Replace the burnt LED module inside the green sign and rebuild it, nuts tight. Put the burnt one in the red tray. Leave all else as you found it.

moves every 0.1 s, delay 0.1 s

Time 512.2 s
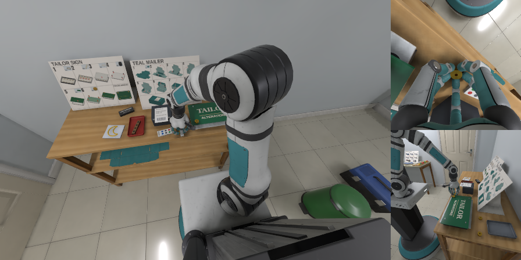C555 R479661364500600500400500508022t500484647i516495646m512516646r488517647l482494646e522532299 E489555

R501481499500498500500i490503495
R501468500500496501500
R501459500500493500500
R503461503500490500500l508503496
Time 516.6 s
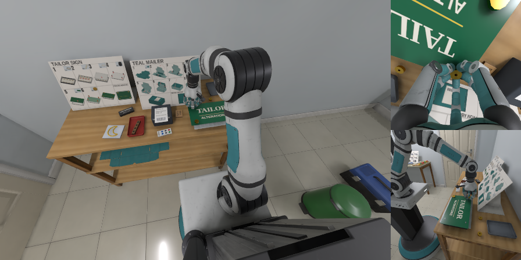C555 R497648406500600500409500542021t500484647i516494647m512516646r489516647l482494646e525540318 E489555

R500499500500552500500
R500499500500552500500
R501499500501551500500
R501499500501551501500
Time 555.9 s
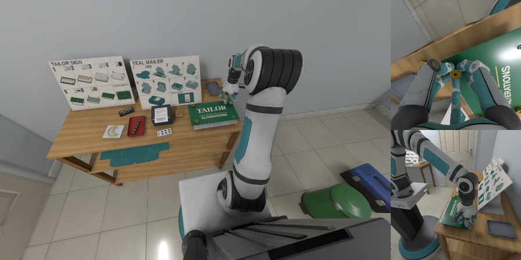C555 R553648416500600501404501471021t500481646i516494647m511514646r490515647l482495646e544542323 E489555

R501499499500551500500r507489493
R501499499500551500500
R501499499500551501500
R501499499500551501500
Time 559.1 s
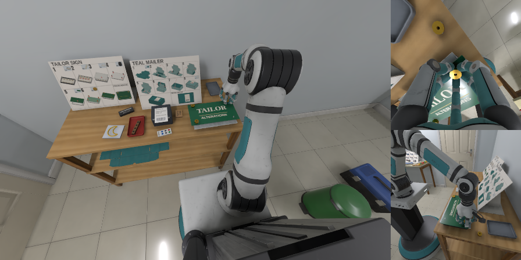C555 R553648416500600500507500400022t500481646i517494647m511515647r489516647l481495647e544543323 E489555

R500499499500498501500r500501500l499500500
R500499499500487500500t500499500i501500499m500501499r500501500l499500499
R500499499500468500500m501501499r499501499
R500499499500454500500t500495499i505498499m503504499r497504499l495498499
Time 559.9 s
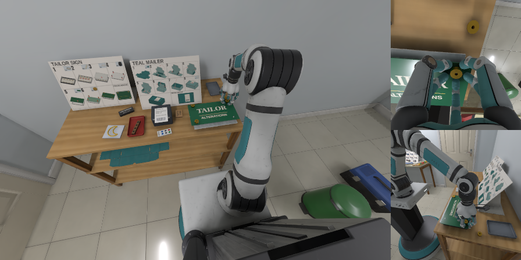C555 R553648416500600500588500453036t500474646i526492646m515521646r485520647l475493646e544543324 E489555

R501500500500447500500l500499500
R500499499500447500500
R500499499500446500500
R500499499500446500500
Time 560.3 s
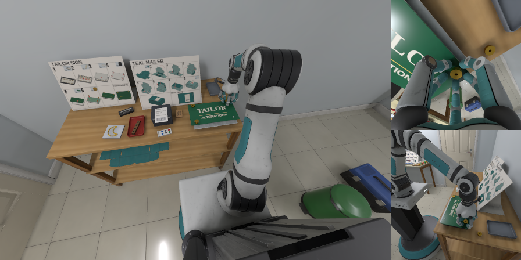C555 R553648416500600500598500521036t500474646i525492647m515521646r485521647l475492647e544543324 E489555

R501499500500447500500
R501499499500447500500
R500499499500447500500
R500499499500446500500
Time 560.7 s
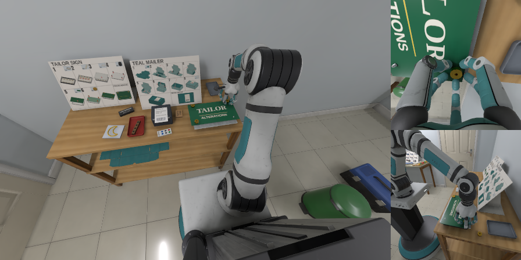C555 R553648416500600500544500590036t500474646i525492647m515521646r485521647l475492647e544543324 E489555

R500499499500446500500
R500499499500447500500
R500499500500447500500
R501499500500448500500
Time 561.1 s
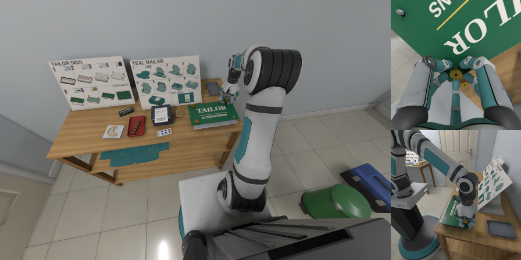C555 R553648416500600500475500597036t500474646i525492647m515521646r485521647l475492647e544543323 E489555

R501499499500449500500
R500499499500449500500
R500499499500449500500
R500499499500449500500
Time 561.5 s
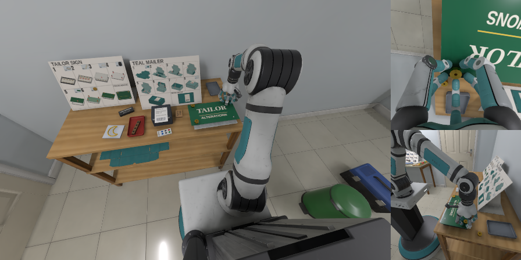C555 R553648416500600500414500551036t500474646i525492647m515521646r485521647l475492647e544543324 E489555

R501499499500449500500
R501499499500449500500
R500499499501449500500
R500499499501449500500
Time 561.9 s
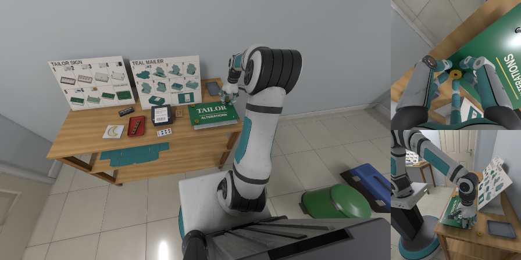C555 R553648416500600500403500477036t500474646i525492647m515521646r485521647l475492647e544543324 E489555

R500499499500449500500
R501500499500449500500
R501500499500449500500
R501499499500457500500
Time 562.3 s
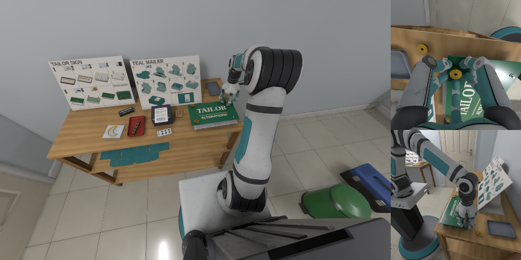C555 R553648416500600500446500416036t500474646i525492647m515521646r485521647l475492647e544543323 E489555

R500499499500477500500
hold
hold
Ri498501500r501499500l501500500
R501498499500501500500t500503500i495502500m498497500r503496500l504501500
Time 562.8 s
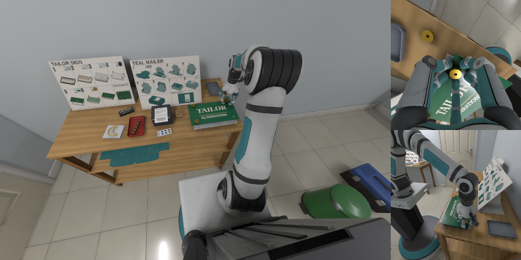C555 R553648416500600500473500404036t500474646i524492647m515521646r485521647l475492646e544543323 E489555

R501498499500502500500t500504500m498496500l505501500
Ri494502499m498496500r503495499l505502500
R500499500500502500500t500504501i494502500m497496500r503495500l505502500
R500499500500505500500t500504500i495502500m497496500r503496500l505502500
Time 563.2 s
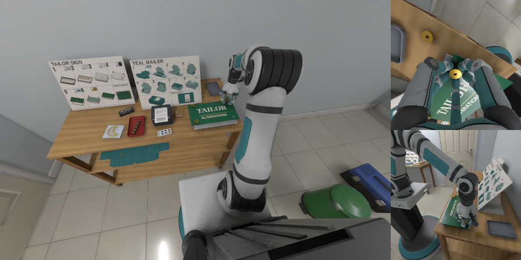C555 R553648416500600500471500404026t500478646i519494647m513517646r488516647l480494647e544543323 E489555

R500499499500522500500t500505500i499500500m497496500r500500499l503501500
R500499499500541500500t500501500i500500499m497496500r500500499l500500499
R500499499500549500500t500503498i494502497m498497498r503494497l506501497
R500500499500551500500t500506497i489504495m495494496r507490496l511502495
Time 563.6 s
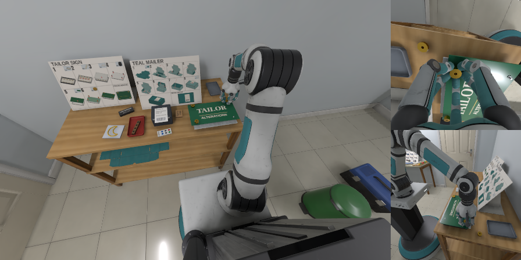C555 R553648416500600500428500431023t500480647i518494647m511515647r489516647l481495647e544543323 E489555

R501499499500551500500t500509495i485506492m492491492r509488493l515504492
R501499499500551500500l514503493
R501499499500551500500m492492494r508489493
R501499499500551500500i487505493
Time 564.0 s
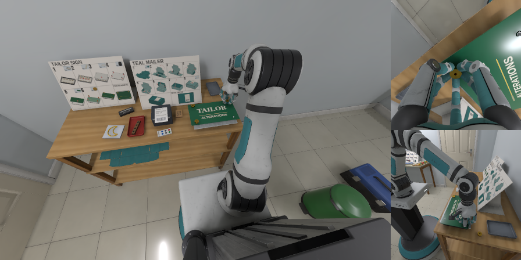C555 R553648416500600500400500500021t500481646i517494647m511514646r489515647l482495647e544543323 E489555

R501499499500551500500
R501499499500552500500
R501499499500553500500
R501499499500554500500
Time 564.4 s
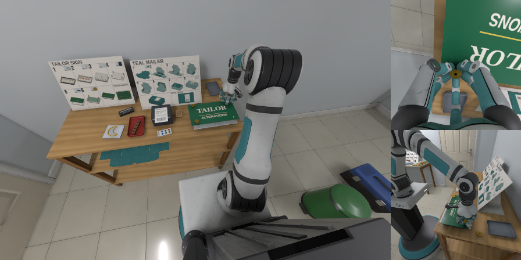C555 R553648416500600500429500571021t500481646i517494647m511514646r489515647l482495647e544543323 E489555

R500499499500554500500
R500499499500553500500
R501499499500553500500i487505493m491492494l514501493
R501499499500553500500
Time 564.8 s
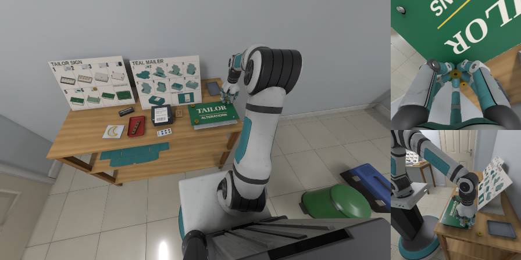C555 R553648416501600500502500600021t500481646i517494647m511514646r489515647l482495647e544543323 E489555

R501499498500553500500
R501499498500554501500
R501499499500554501500
R500499499500553500500
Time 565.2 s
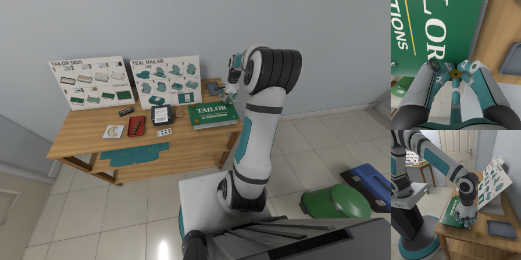C555 R553648416500600500566500575021t500481646i517495647m511515646r489514647l483494647e544543323 E489555

R500499498500553500500
R500499498500554500500
R500499499500554500500
R500499499500553500500
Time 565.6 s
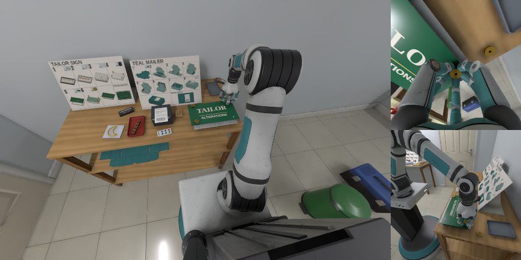C555 R553648416500600500600500504021t500481646i517495647m511515646r489514647l483494647e544543323 E489555

R500499499500553500500
R500499499500554500500
R500499499501554500500
R500499499501553500500
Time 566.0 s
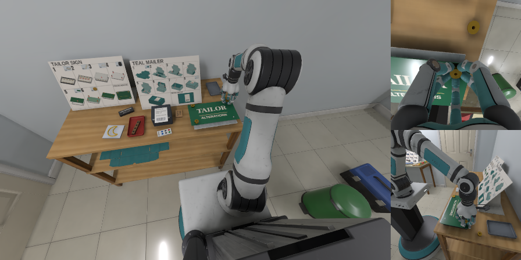C555 R553648416500600500565500424021t500481646i517495647m511515646r489514647l483494647e544543323 E489555

R500499499500553500500i486504493r509490493l513503493
R500499499500547500500
R500499499500527500500
hold
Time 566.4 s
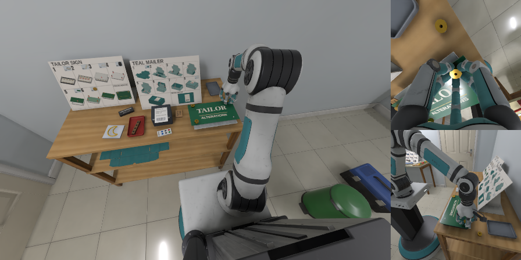C555 R553648416500600500508500400021t500481646i517494647m511515646r490515647l483495647e544543323 E489555

hold
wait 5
Rt500505498i491503496m494494496r505493496l509502496
R500499499500499500500t500501499i498501499m499499499r501498499l502500499
Rt500499500i501500500m500501500r500501500l499500500
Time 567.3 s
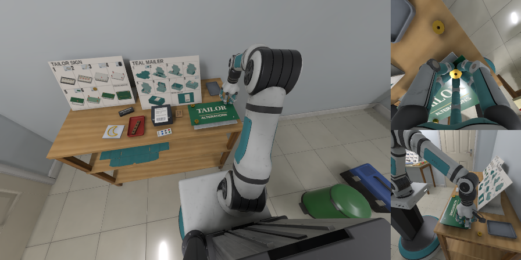C555 R553648416500600500508500400021t500481646i517494647m511515646r489515647l482495647e544543324 E489555

R500500499500495500500m500501500r500501500
R500500499500477500500t500499500m500501500r500501500l499500500
R500500499500457500500i501500500r500501500
R500499499500448501500t500496500i503498500m502503500r498503500l496499500
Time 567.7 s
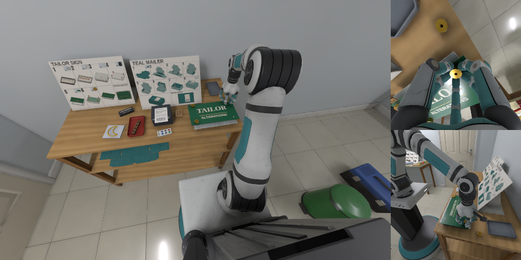C555 R553648416500600500531500405025t500479646i520495648m512516647r489516647l481494647e544543324 E489555

R500499499500447501500t500495500i507495499m503504500r496505499l494498499
R500500499500447500500m503504500
R500499499501447500500i504498499l497499500
R500499499500447500500i501500500
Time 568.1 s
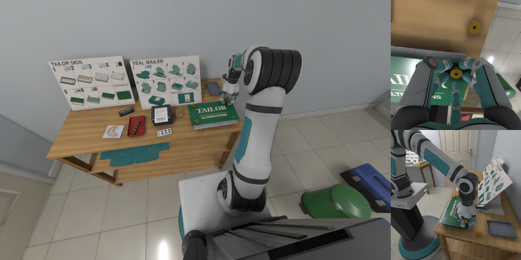C555 R553649416500600500590500456034t500474647i525491646m514520646r485520646l476493646e544543323 E489555

R501499499500447500500i499501500
R501499500500447500500
R501499499500447500500
R500499499500447500500
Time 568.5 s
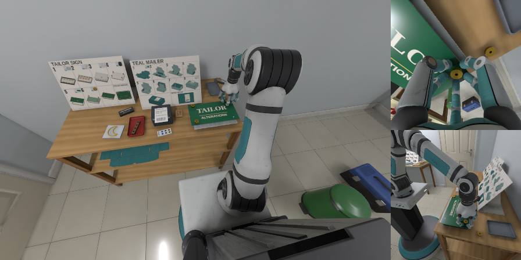C555 R553648416500600500597500524036t500474646i525492646m515521647r485521646l475492647e544543324 E489555

R500499499500447500500
R500499499500457500500
R500499499500477500500
hold
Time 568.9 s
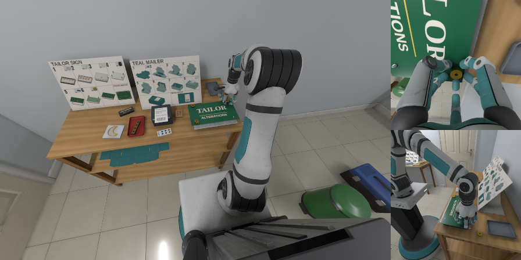C555 R553648416500600500555500584036t500474646i525492646m515521647r485521646l475492647e544543323 E489555

hold
R501499500500501500500t500501500i499500500m499499500l502500500
R501499500500502501500t500505500i496501500m497496500r502497500l505501500
R502499499500502501500
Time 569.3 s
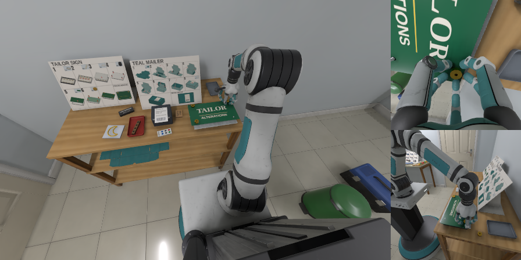C555 R553648416500600500550500586035t500475646i524492646m515520647r485521646l476492647e544543324 E489555

R502499499500502500500t500505500i496501500m497496500r502497500l505502500
R501499499500502500500t500505500i495501500m497496500r502496500l505502500
R500500499500505500500t500505500i496502500m497496500r502497500l505502500
R500500499500523500500t500503500i495502500m500499499r503497500l506502499
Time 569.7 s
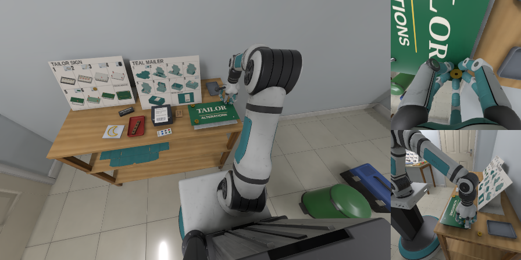C555 R553648416500600500553500585025t500481647i519493647m512517647r487517646l481494647e544543324 E489555

R500499499500542500500t500499500i500501500r503497500l501500499
R501500500500551500500t500502499i498501499m498497499r500499500l503500499
R501500500500553500500t500506497i493503496m494493496r502496497l507501496
R501499499500554500500t500509496i489504494m492490495r505492495l512503494
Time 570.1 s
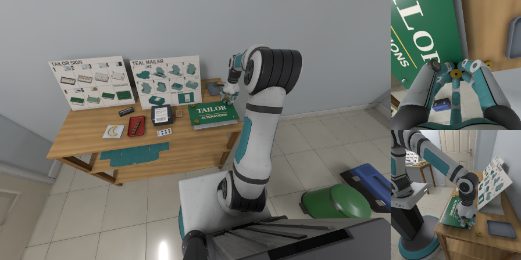C555 R553648416500600500592500538023t500481647i519493647m512516647r489516647l482495647e544543324 E489555

R501499499501553500500t500511495i487505493m491489493r507490494l515504492
R501499499501553500500
R501499499500553500500r506491495
R501499499500553500500l514503493
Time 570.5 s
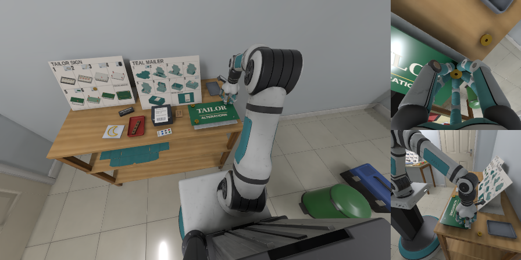C555 R553648416500600500592501460021t500482647i517493646m511515647r490515646l483495647e544543323 E489555

R501499499500553500500i488506494r505491495
R501499499500553500500
R501499499500554500500
R501499499500544500500
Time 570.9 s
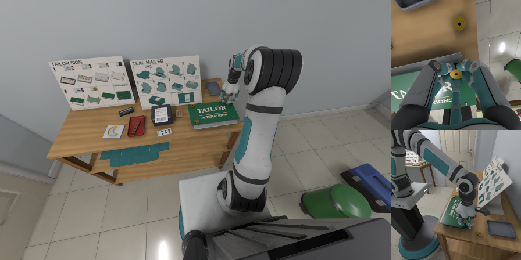C555 R553648416500600500545500411021t500482647i517493647m511515647r490515646l483495647e544543323 E489555

R501499499500522500500
R501499498500506500500i489508493m491490494r504489494l514502493
hold
hold
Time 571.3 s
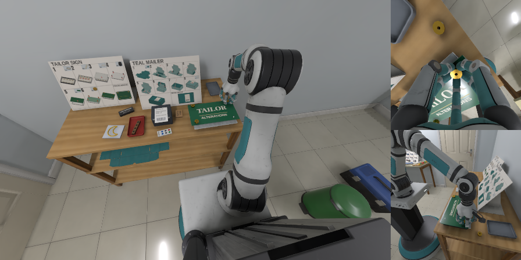C555 R553648416500600501506501400021t500482647i517492647m512514647r490516646l483496647e544543323 E489555

Rt500505497i494505496m494495496r502494497l508500496
Rt500499500i500499500m501500500r501501500l500501500
Rt500499500i501499500m502501500r500502500l499501500
R501498499500498500500t500499500i501499500l499501500
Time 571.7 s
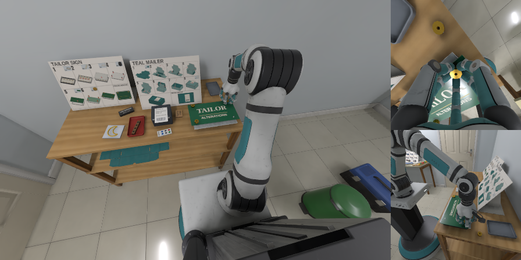C555 R553648416500600501506501400022t500481647i518492647m512515647r490516646l482495647e544543323 E489555

R501493499500492500500t500499500i501500500m501501500r500501500l499501500
R501487499500483500500i501500500m501501500r500501500
R501482501500468500500t500496500i504499500m503504500r498503500l496499499
R501483504500456500500t500492500i507499500m504506500r495506500l493497499
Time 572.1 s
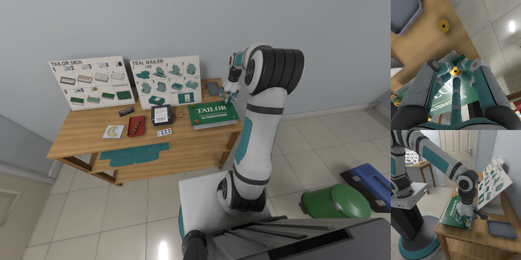C555 R553644416500600501533501406027t500479647i520491647m514517647r489518646l480495647e544542322 E489555

R501490507500450500500t500490500i510498500m505509500r492508501l491495500
R501497508500449500500i508499500l493496500
R501500509500449500500t500496499m502504500r497503500
R502499509500449500500
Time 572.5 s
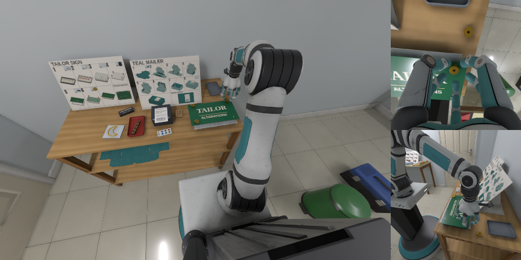C555 R554641420500600500589500454046t500469647i529490647m519525647r482525647l472491647e544543324 E489555

R502499508500449500500
R502499508500449500500
R502499509500449500500
R501499509500449500500
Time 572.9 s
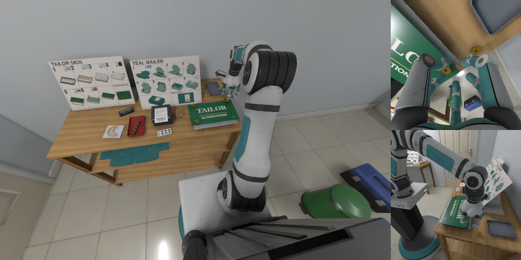C555 R554641423500600500598500519046t500469646i530490647m519525647r482525646l471491647e545545327 E489555

R501499509500449500500
R502499509500448500500
R502500509500447500500
R502499509500446501500i500501500
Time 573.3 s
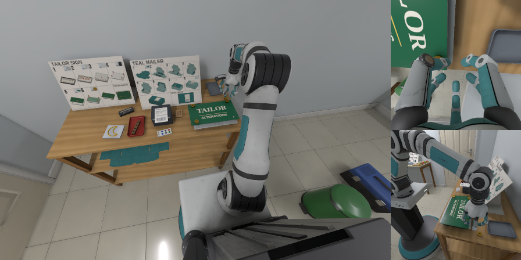C555 R555641428500600499556501583046t500469646i530490647m519525647r482525646l471491647e545548330 E489555

R501499509500446501500
R501499509501447500500
R501499509501447500500
R502499509500446500500
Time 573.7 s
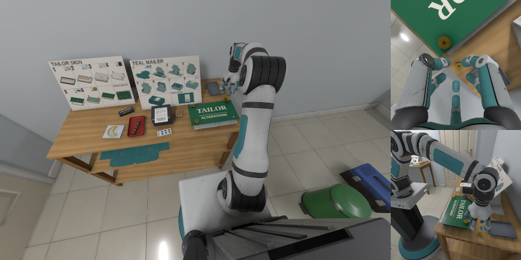C555 R555641433500600500469500595046t500469646i530491647m519525647r482525646l471491647e546552335 E489555

R502499509500446500500
R501500509501447500500
R501501508501447500500
R501504508500447500500
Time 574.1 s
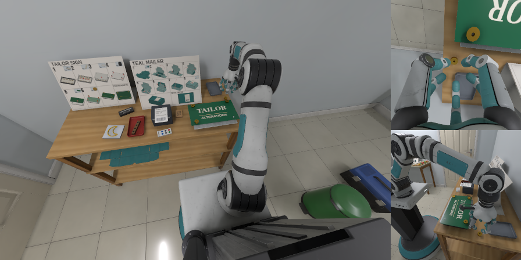C555 R556642437500600500410500544046t500469646i530491647m519525647r482525646l471491647e546556338 E489555

R501513506500453500500
R501525503500462500500
R501527500501473500500
R500522500501482500500
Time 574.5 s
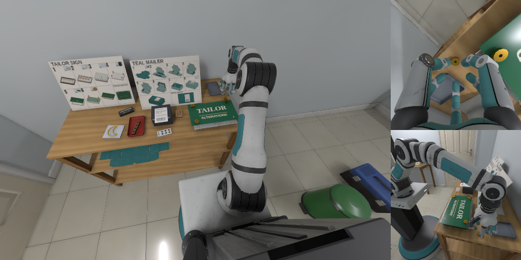C555 R556649439500600499400500490046t500469646i530491647m519525647r482525646l471491647e546559341 E489555

R500512499501490500500
hold
hold
hold
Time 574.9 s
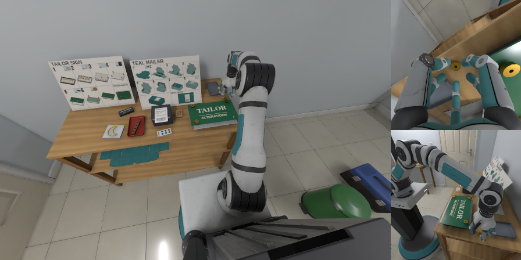C555 R556654439500600500402500478046t500469646i530491647m519525647r482525646l471491647e546560342 E489555

hold
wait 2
R501505499t500501500i498500500m498498500r500499500l502501500
R501510499t500504500i495501500m496496500r502496500l505502500
R500513499m496496500
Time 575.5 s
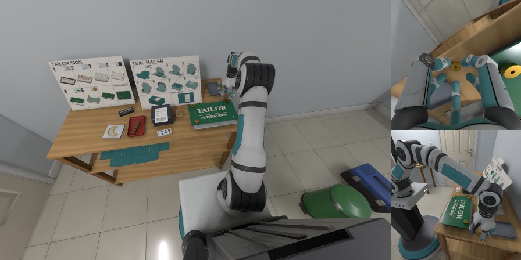C555 R556656439500600500402500478045t500469646i529491647m518524647r482525646l472491647e546560342 E489555

R500512499t500504501i495502500m496495500r503497501l505501500
R500509499t500504501i495502500m497495500r503497501l505501500
R500506499t500505500i495502500m497495500r503496500l505501500
Rt500506500i495502500m496495500r504495500l505502500
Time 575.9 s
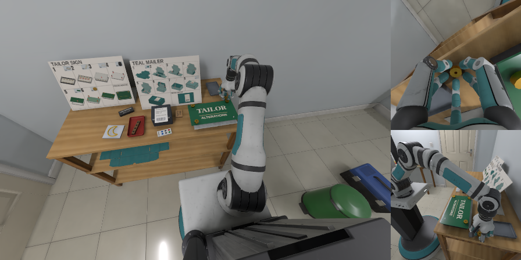C555 R556661439500600500402500478031t500476647i522493647m513518647r486520647l478493647e547562343 E489555

Rt500506500i495502500m496495500r504495500l505502500
Rt500506500i495502500m496495500r503495500l505502500
Rt500502499i499500499m499498499r504494499l501500499
Rt500502499i497500499m498497498r501498499l503501499
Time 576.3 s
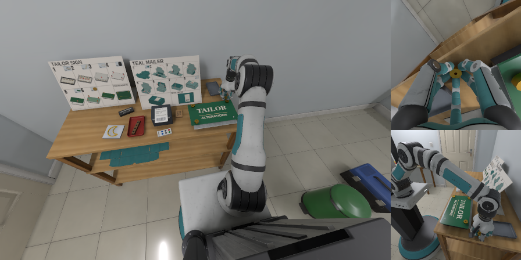C555 R556661439500600500402500478022t500480648i519494648m511515648r489516648l481494648e546562343 E489555

Rt500506497i493502496m495493495r504495496l508502496
Rt500509496i488504494m492489494r506492494l512504494
R501498499t500511494i486505492m491487492r508489493l514505492
R501492499t500511495i486504493
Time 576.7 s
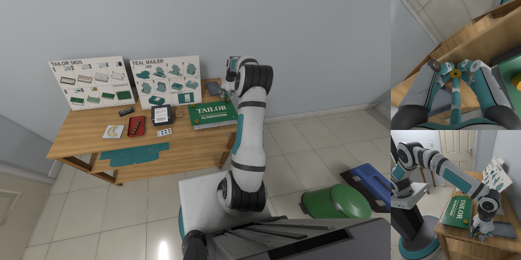C555 R556661439500600500402500478020t500481647i518494647m510514647r490515647l482494647e546562343 E489555

R500484499500499500500
R500471499500497500500t500510495
R500461499500496500500
R500461497500496500500
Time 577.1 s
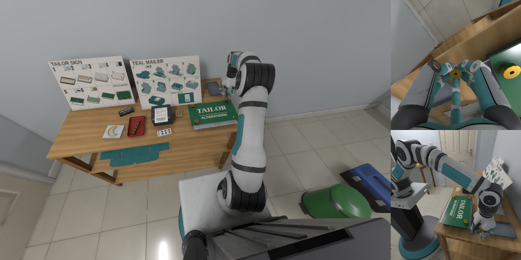C555 R556650438500600500403500475020t500481647i518495647m510514647r490515647l482494647e546559341 E489555

R501469494500495500500
R501480485500492500500
R502489475500488500500
R502494464500482500500
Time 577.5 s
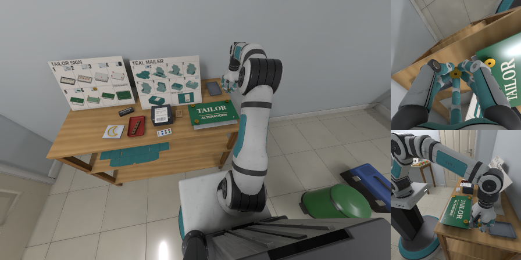C555 R557641432500600500407500463020t500481647i518495647m510514647r490515647l482494647e546552334 E489555

R503497454499478500500
R503499447499475500500
R503499445500473500500
R503499444500473500500
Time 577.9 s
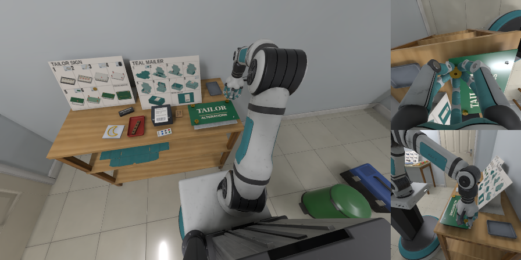C555 R558640411500600501427501432020t500481647i518495647m510514647r490515647l482494647e545539317 E489555

R504499445499474500500
R504499448499475500500r506489493l513504493
R503499453499477500500
R502499465500483500500
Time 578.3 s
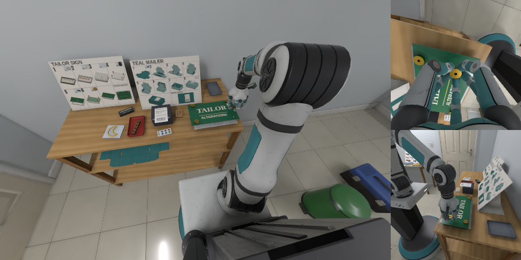C555 R559640391500600501454501411020t500481647i518495647m510514647r490514646l482494647e544532304 E489555

R501499479500490500500
R501499490499495500500
hold
hold
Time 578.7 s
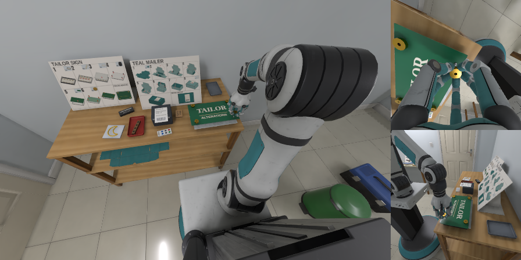C555 R559640383500600500466500406020t500481647i518495647m510514647r490514646l482494647e543529295 E489555

hold
hold
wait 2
R500506499
R500513499
